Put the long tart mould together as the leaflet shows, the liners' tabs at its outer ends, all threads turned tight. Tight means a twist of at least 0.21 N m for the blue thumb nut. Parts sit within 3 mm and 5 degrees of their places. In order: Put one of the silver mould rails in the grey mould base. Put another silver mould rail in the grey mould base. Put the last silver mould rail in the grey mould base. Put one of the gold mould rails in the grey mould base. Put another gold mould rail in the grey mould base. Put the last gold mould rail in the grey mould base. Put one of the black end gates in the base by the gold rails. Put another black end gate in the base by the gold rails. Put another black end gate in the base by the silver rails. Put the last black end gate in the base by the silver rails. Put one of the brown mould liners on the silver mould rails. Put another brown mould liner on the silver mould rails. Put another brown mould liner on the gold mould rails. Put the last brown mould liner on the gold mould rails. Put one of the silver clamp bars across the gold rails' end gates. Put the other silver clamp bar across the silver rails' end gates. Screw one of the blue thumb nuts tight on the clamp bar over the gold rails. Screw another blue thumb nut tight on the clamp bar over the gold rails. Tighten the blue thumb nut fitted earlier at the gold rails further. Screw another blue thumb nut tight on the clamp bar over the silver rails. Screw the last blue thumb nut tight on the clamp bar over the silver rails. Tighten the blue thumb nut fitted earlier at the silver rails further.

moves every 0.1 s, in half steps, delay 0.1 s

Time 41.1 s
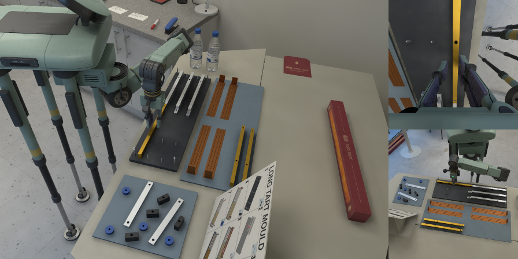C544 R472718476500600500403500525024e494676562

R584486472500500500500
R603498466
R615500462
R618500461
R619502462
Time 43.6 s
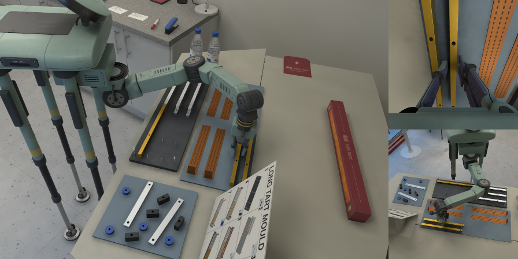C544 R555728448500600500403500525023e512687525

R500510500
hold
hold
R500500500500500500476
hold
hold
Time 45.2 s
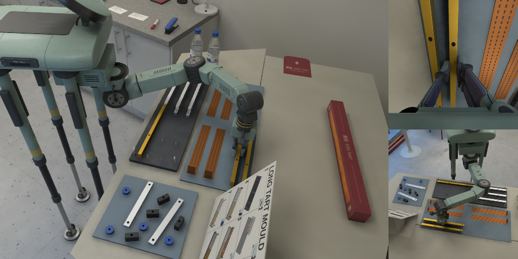C544 R555727448500600500403500525013e512688525

R478418507
R451438520
R421464528
R396486536
R383494541
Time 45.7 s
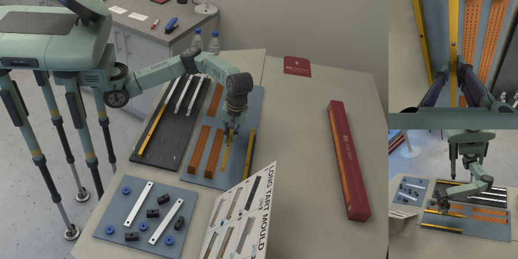C544 R542712453501600500403501525013e508680530

R376498544
R372500544e477498566
R373500542e478500558
R376500541
R380498542
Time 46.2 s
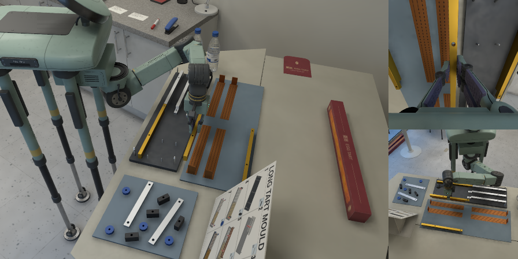C544 R509712464502600500403502525013e502678549

R385500541
R403512533
R422524527
R457536514
R482542505
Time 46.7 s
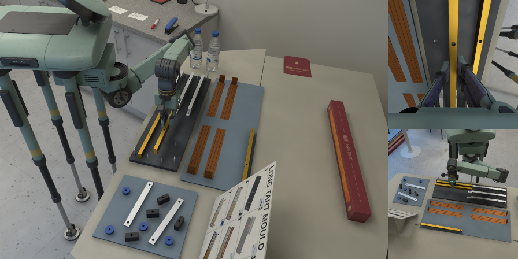C544 R484716473501600500403501525013e496676559

R497530501
hold
hold
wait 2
R500500500
R500504500
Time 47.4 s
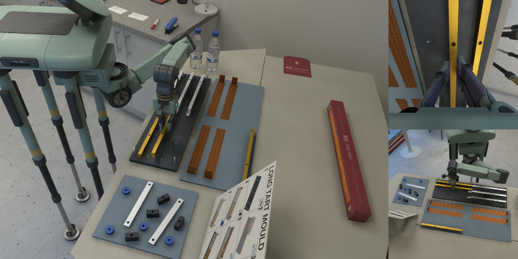C544 R483721473500600500403500525013e497679560

R500508500
R500508500
R500508500
R500508500
R500510500
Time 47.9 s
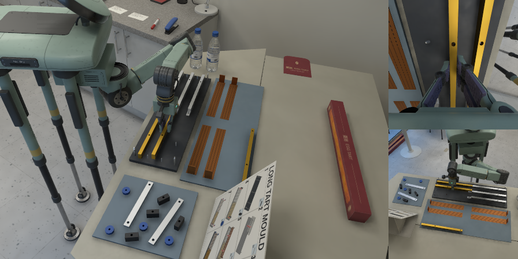C544 R483723473500600500403500525013e497680560

R500510500
R500508500
R500508500
R500510500
R500508500
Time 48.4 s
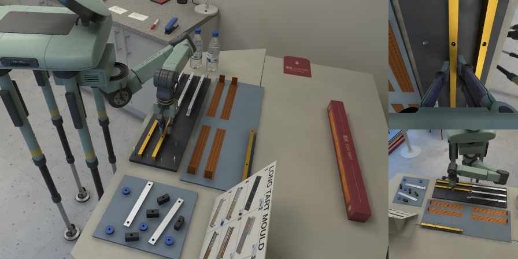C544 R483726473500600500403500525013e497681561

R500504500
hold
hold
R500500500500500500510
hold
hold
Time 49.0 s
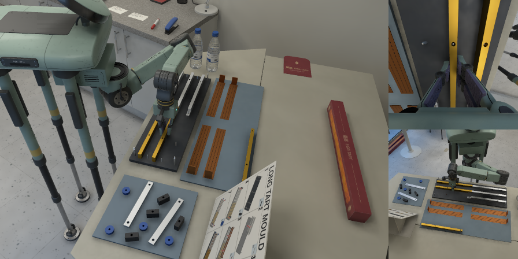C544 R483727473500600500403500525014e497681561

hold
hold
hold
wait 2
R500478500
R503454499
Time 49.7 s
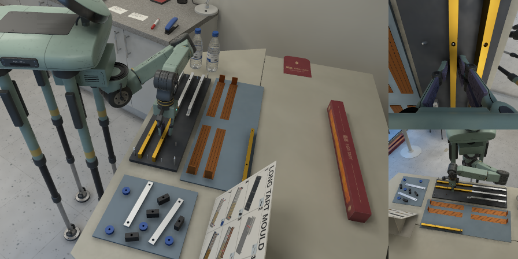C544 R483727473500600500403500525023e497681561

R520442492
R543444483
R574464473
R598488465
R617498459
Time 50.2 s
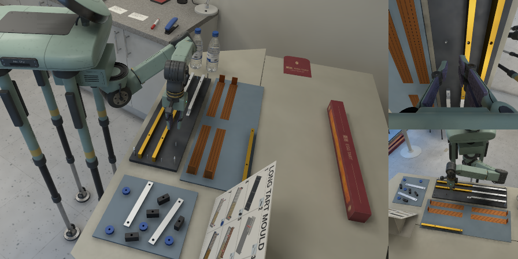C544 R495715469500600500403500525024e498677557

R624502456
R628502454
R631502453
R630500455
R627500455
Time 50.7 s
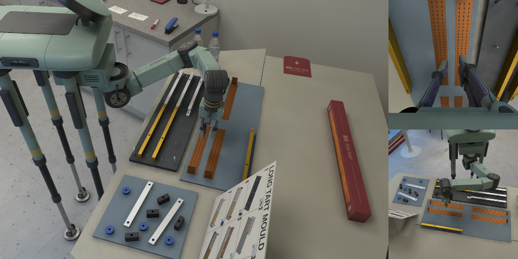C544 R528714457499600500403499525023e505680542

R627502455
R627504455
R611508461
R590514467
R555528479
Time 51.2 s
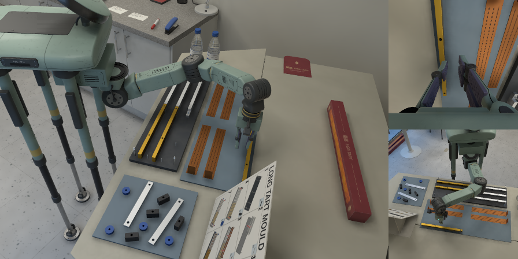C544 R559715446498600500403498525024e510682518

R526538491
R508530498
hold
hold
hold
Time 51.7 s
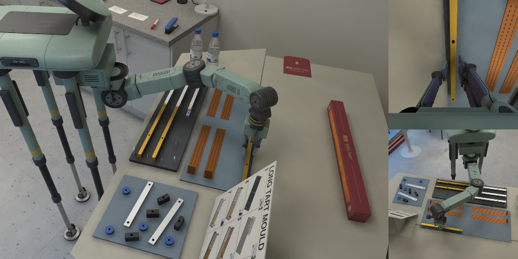C544 R564721444500600500403500525024e512685513

R501512498
R501524498
R500532500
R500532500
R500526500
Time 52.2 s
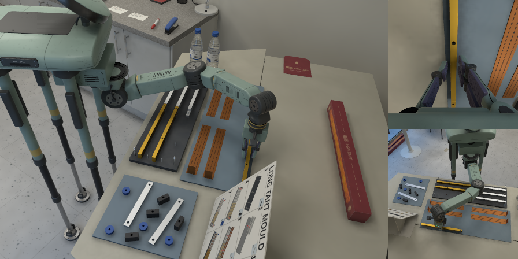C544 R564726444500600500403500525024e512687514

R500520500
hold
hold
hold
R500500500500498500476
hold
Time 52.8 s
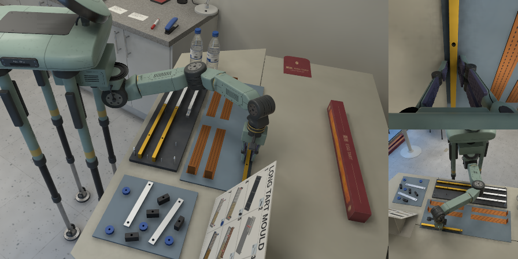C544 R564730444500600500403500525023e513689516

R500500500500500500500
hold
hold
hold
hold
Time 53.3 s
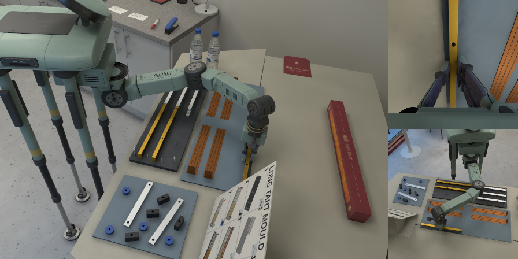C544 R564730444500600500403500525014e513689516

hold
hold
hold
R500480500
R500456500
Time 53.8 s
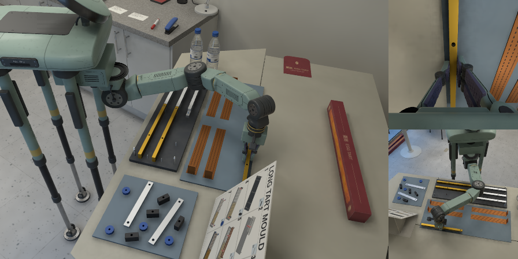C544 R564729444500600500403500525013e513689516

R494432501
R482422505
R459436514
R434458526
R415482532
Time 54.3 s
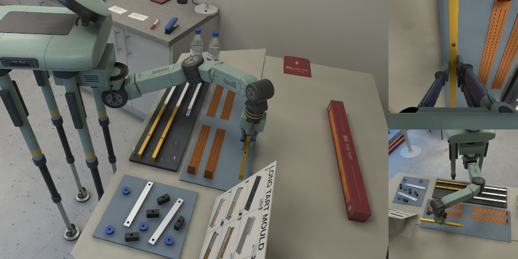C544 R558714446501600500403501525013e510681516

R406492536
R403498536
R402500538
R402500538
R402498538
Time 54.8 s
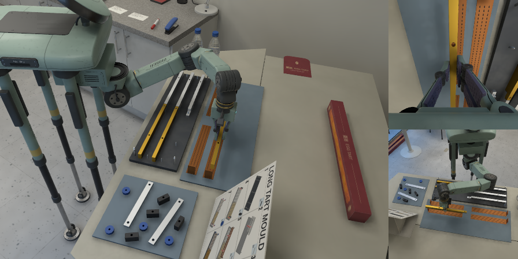C544 R533712456501600500403501525013e507678536

R400498537e483502554
R403500536
R406500536
R406502536
R419512530
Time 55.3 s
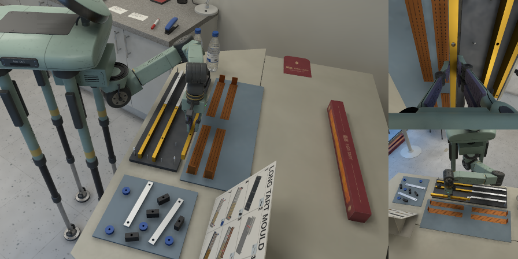C544 R508712465501600500403501525013e501678551

R436526524
R462538513
R485540504
R498526499
hold
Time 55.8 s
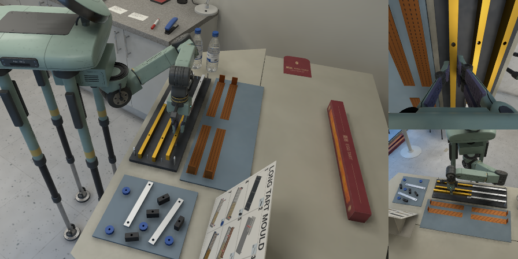C544 R496721469500600500403500525013e499680557

R500498500
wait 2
R502500501
R502502501
R500506500
R500508500
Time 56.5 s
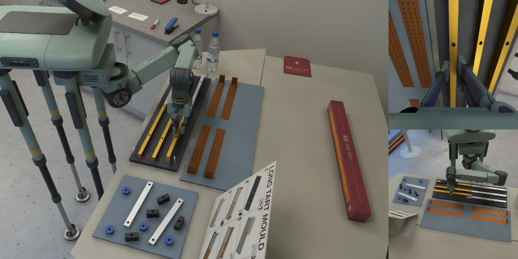C544 R496721469500600500403500525013e499681557

R500510500
R499510502
R500510500
R500508500
R500508500
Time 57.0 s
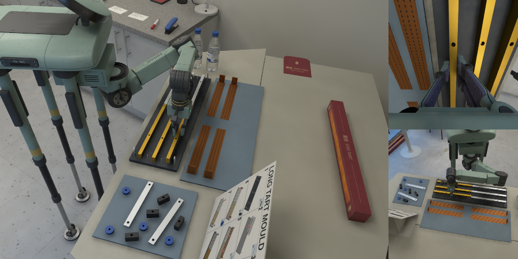C544 R496724469500600500403500525013e500682558

R500508500
R500510500
R498508499
R500504500
hold
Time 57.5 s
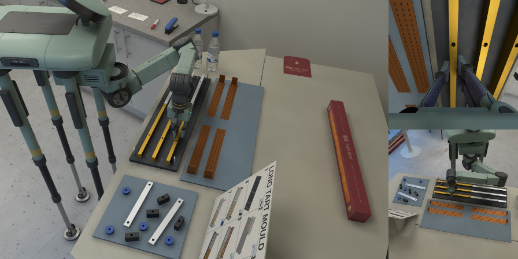C544 R496727469500600500403500525013e500683558

hold
R500500500500500500510
hold
hold
hold
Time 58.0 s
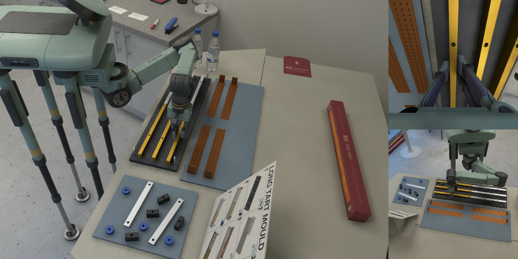C544 R496727469500600500403500525019e500683558

hold
hold
R500478500
R499454497
R500436483497502501500
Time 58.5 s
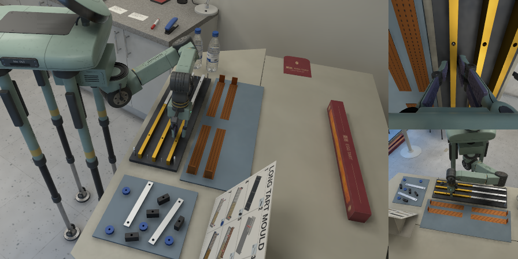C544 R497724469500600500403500525023e500683558

R500436464494504501506
R501456433493504503500
R503480403492506502500
R504496380489508502500
R504500372488510504496
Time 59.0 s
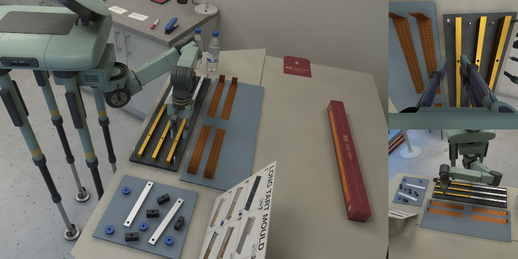C544 R497713452499600494404500529030e503676545

R504500370485510504500
R504502365485510504500
R506502366485508504500
R505502368485508504500
R504500365485508504500
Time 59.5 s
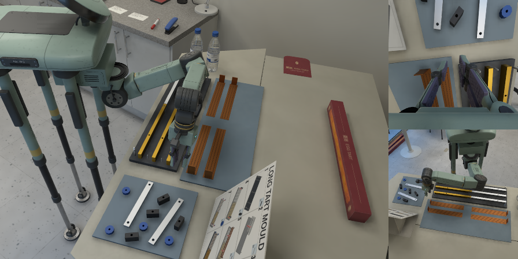C544 R498713417492598483407499537026e508677517

R504500365485510504500
R504502365485510504500
R504504372485508504500
R505508390486506503500
R504514411489506502500
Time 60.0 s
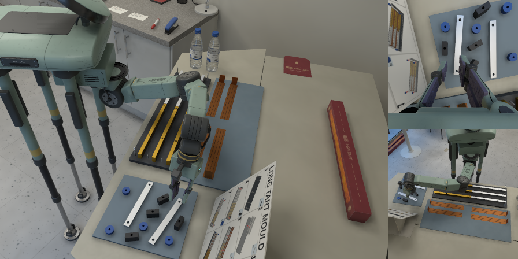C544 R499713383485595473411499545026e505681488

R504528445
R501538477
R502530494
hold
hold
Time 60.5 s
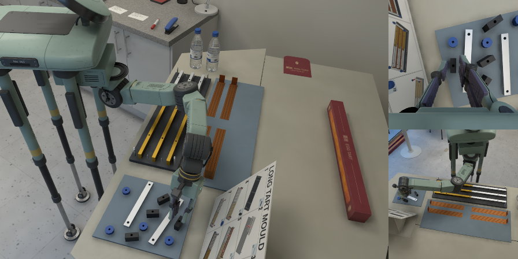C544 R499719373484594470412500547025e503686477

hold
R500516500
R499534502
R499538502
R500530500
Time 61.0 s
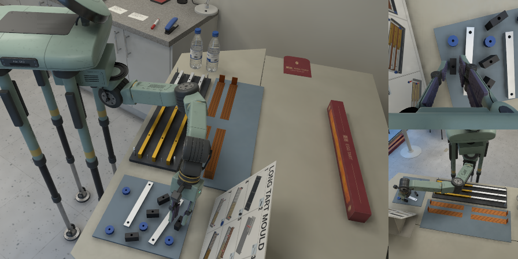C544 R499724373484594470412500547026e504688478

R500516500
R502506501
R502500501
R500500500500502500474
R500500500
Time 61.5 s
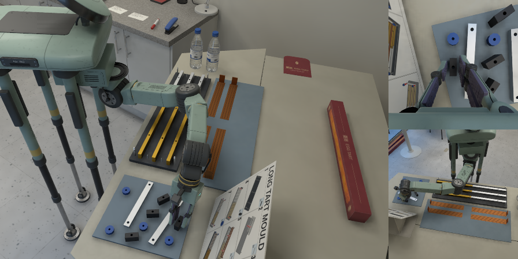C544 R499727373484594470412500547026e505690479

hold
hold
hold
hold
hold
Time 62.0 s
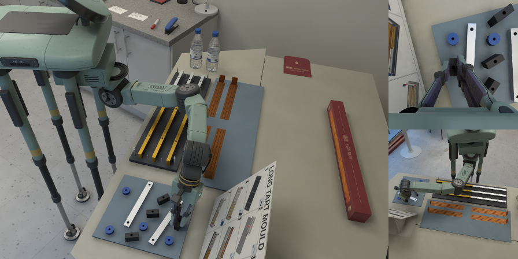C544 R499727373484594470412500548015e505690479

hold
hold
hold
R500478500
R499454502
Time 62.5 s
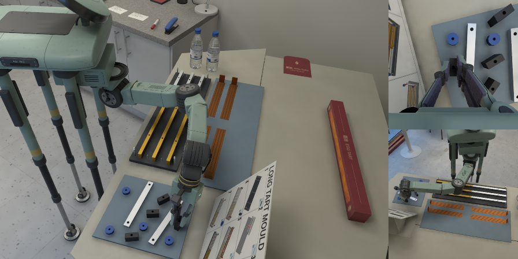C544 R499727373484594470412500548015e505690479

R497430505500502500500
R492422516500508500500
R479436541501524498500
R465462570502540497500
R455486592504552498500
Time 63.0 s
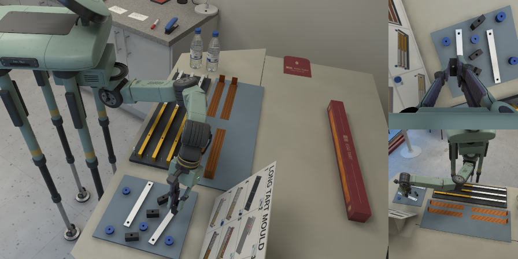C544 R496710379482594472418501558015e503683480

R448496610506562499500
R445502617507566497500
R444502619505566496500
R443502621505568496500
R444500619506568494500e512504557
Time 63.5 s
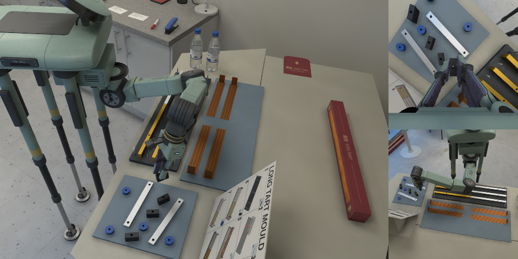C544 R482709409475596488462502593015e509684497

R443502616504566493500e506492559
R447502611503562495500e504494555
R453508598502556497500e501490556
R463516579503546499500e500494546
R478530548503528499500e503506528
